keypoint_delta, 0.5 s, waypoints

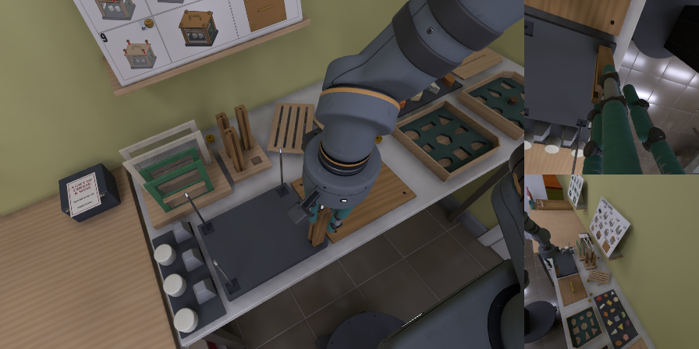R 77 496 232, -1 100 3, 100 2 -3, 29. Base. Camera 670, -7 82 56, 100 9 0

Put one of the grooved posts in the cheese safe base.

R500508502529501495471499497 B500500500
